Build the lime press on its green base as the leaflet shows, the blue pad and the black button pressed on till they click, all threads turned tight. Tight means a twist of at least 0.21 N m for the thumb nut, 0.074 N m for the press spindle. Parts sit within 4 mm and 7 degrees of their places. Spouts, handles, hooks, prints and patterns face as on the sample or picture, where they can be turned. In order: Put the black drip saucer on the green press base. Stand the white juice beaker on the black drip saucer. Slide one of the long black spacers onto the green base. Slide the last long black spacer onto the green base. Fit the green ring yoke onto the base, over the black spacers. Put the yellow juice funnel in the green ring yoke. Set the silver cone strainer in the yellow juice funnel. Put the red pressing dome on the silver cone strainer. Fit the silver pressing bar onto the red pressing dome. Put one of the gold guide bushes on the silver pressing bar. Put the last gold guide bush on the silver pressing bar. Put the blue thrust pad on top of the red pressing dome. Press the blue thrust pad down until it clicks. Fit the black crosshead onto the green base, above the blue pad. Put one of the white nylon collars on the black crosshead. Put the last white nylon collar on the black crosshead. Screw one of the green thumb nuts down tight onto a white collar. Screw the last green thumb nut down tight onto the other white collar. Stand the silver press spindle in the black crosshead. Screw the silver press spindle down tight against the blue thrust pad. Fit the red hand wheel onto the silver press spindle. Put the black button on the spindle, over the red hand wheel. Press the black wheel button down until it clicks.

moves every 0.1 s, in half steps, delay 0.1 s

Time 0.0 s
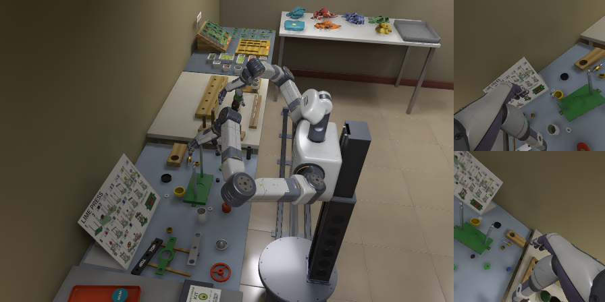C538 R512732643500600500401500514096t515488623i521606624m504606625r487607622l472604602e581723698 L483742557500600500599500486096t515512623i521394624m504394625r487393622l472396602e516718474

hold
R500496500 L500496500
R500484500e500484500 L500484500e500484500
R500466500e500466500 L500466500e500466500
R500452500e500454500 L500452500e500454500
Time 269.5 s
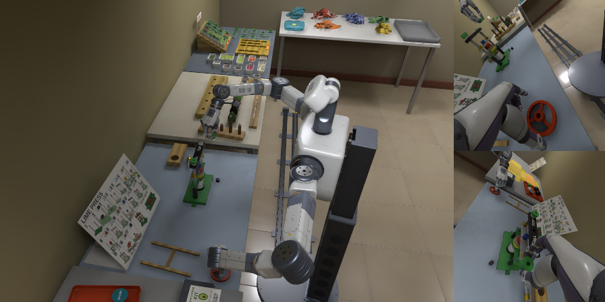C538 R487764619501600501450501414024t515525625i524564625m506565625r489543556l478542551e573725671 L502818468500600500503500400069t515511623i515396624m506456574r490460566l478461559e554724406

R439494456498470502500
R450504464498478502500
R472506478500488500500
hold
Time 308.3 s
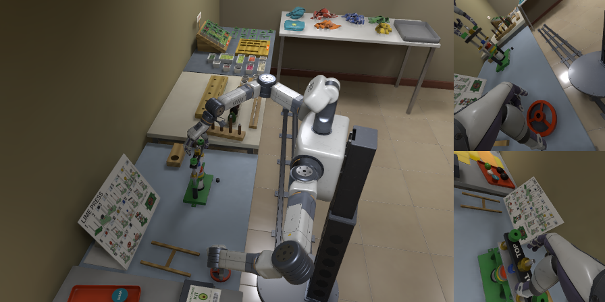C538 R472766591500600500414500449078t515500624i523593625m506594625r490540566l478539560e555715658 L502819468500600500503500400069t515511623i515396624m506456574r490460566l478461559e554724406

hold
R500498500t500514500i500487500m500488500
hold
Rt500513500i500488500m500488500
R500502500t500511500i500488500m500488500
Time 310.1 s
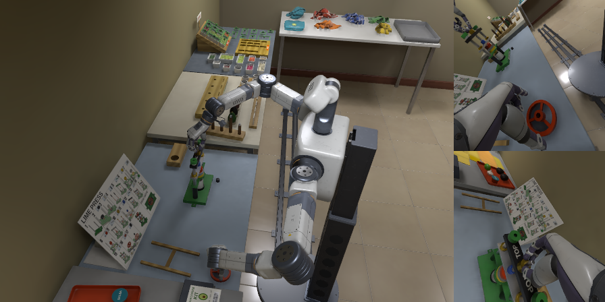C538 R472765591499600500414499448012t515533623i523558624m506562625r490540562l479540556e555715658 L502819468500600500503500400069t515511623i515396624m506456574r490460566l478461559e554724406

R502506502500508500500
R502506502500522498500t502519493i498490496m500488495r500501497l500501498
R502506502500534498500
R502506502502540498500t504521492i498490496m499487494r500501498l500501498
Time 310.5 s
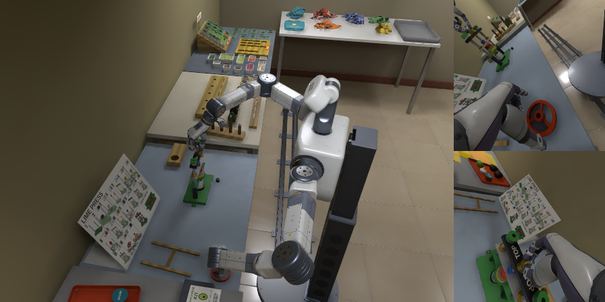C538 R472765591499600499411499454012t514533623i523558624m506563625r490541559l479540554e555714658 L502819468500600500503500400069t515511623i515396624m506456574r490460566l478461559e554724406

R502506502502534500500
R501506504500524500500r500501498l500501498
R501506504500518498500e495490493
R501506504500514498500
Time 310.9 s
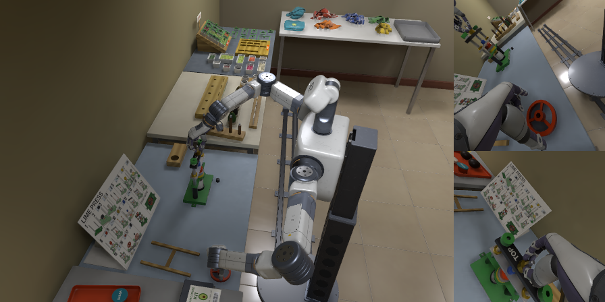C538 R472765590499600500403499477011t512534623i523558624m506563625r490542557l478542552e554712657 L502819468500600500503500400069t515511623i515396624m506456574r490460566l478461559e554724406

R501506504500514498500
R500500502500498500500
hold
hold
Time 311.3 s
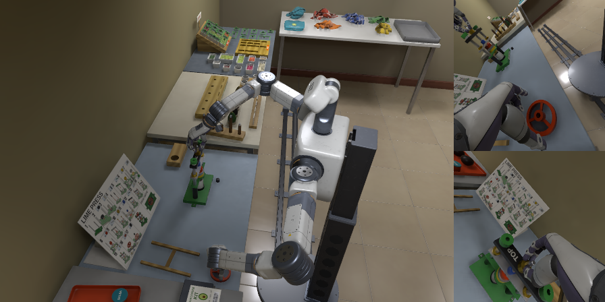C538 R471765590499600500402499479011t512534623i523557624m505563625r490542556l478542551e553711656 L502819468500600500503500400069t515511623i515396624m506456574r490460566l478461559e554724406

hold
hold
R500500502500510500500
R500500502500520500500
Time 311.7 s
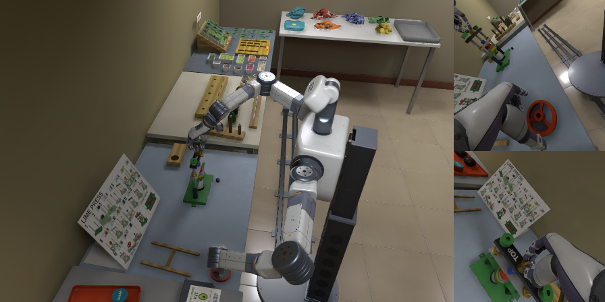C538 R471765590499600500402499479011t512534623i523557624m505563625r490542556l478542551e553711656 L502819468500600500503500400069t515511623i515396624m506456574r490460566l478461559e554724406

R500500502500524500500
R500500502500522500500
R500500504500514500500
hold
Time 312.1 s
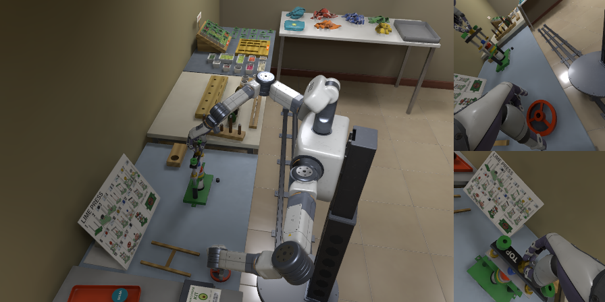C538 R471765590499600500400498494011t510534622i523556624m505563625r490542556l478542551e552711655 L502819468500600500503500400069t515511623i515396624m506456574r490460566l478461559e554724406

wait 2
Li501500500m500500504
Lt500501500i504499500m499497522
Li507498500m498475542
Lt500501500i507497500m499451544
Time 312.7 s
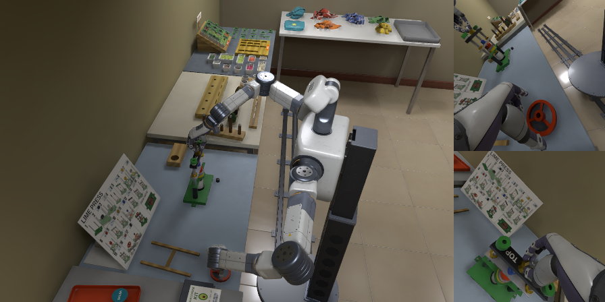C538 R471765590498600500400498495011t510534622i523556624m505563625r490542556l478542551e552710655 L502819468500600500503500400069t515511623i517397625m506457581r490460566l478461559e554724406

Lm501443528
Lm502463509
Li501499500m501481500
hold
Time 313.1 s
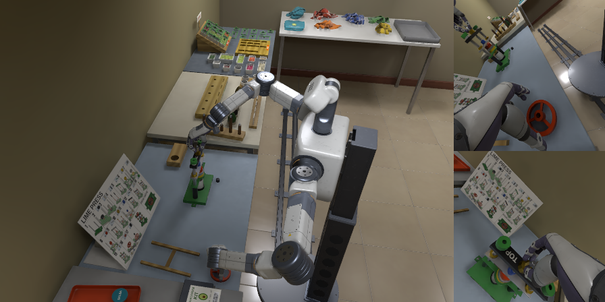C538 R471765590498600500400498495011t510534622i523556624m505563625r490542556l478542551e552710655 L502819468500600500503500400096t515512623i523395624m506401626r490460566l478461559e554724406

Rt507520493r499501500 L500500502500502500500t500499501i500501501m500498500
R500500504t506512496i499498499m500493497r500500501l500499501 L500500502500508500500
R500498504500502498500t505495500i501511501m501505499r500499506l501499502 L500500500500518500500
Rt505484501i502518501m501514500l501498507 L500498500500526500500
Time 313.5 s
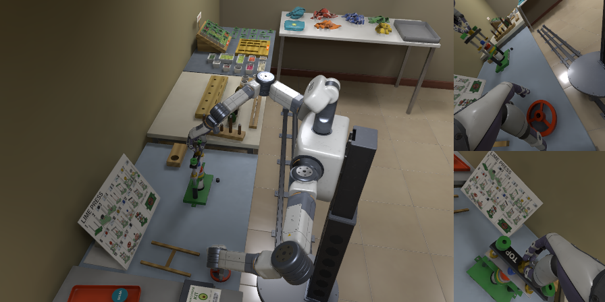C538 R471765590498600500400498495011t510534623i523556624m505563625r490542556l478542551e552710655 L502819468500600500501500400096t515512623i524396625m506395625r490460566l478461559e554724406

R500494502t503481502i501521501m501515501r500499504l501498505 L500498502500532500500
R502470498500498500500i499513501r500498504l500499503 L500500500500534500500
R506444497500494500500t500494501i499505500m500503500l500500502 L500500500500534500500
R525442495500482500500t500499500r500499503l500500502e521470513 L500500500500534500500
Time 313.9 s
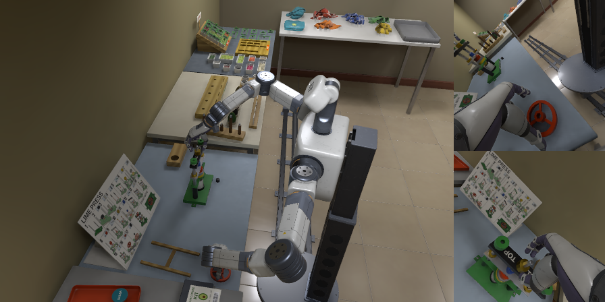C538 R472762591499600500400499495045t515517624i524577625m507577625r490540562l479539557e552709655 L502818468500600500479500402096t515511623i524398625m506395625r490460566l478461559e548724407

R541454495500470500500 L500500500500532500500
R551470498500462500500r500501501l500500501 L500500500500528500500
R550486500500460500500r500501501 L500500500498522500500
R546510506498460500500
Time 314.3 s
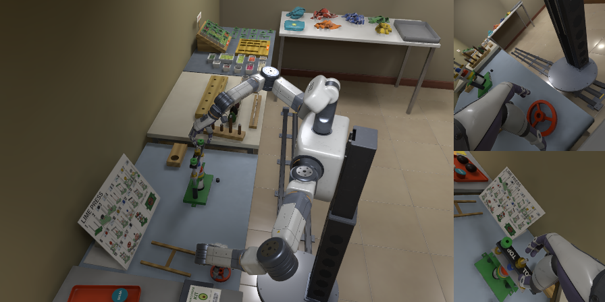C538 R477753590499600500402499480046t515516624i524578625m506577625r490539565l478539559e558705659 L502818468500600501460501409096t515511623i524398625m506395626r490460566l478461559e543725409

R543532511498462500500 L500500500500504500500
R542550519500462500500
R541564525500460500500l501500501
R538578531500460498500e537542527
